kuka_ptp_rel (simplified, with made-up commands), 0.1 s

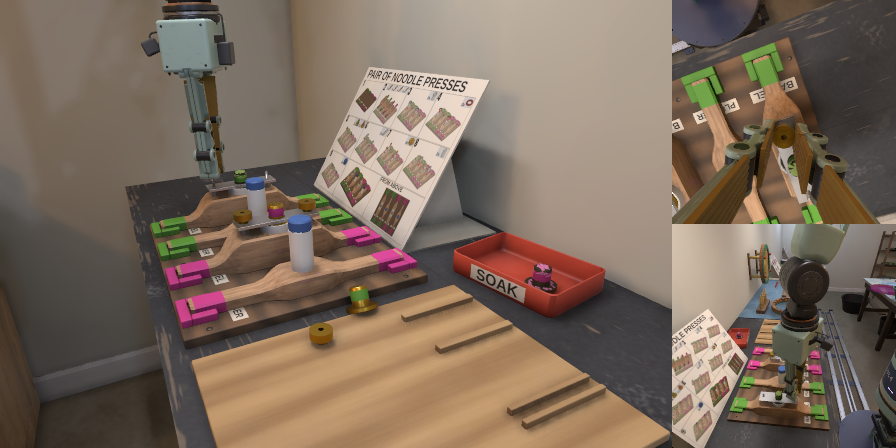R joints -19 31 133 0 16 -133, 548 177 114, 0 0 -100, 47 88 0, 25. Torso joints 146. Camera 398 -697 329, 38 85 -37, 90 -42 -3

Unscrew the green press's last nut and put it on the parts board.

PTP_REL {A1 0.26, A2 -0.62, A3 0.06, A4 0.00, A5 0.55, A6 0.24}
GRIP(15.9)
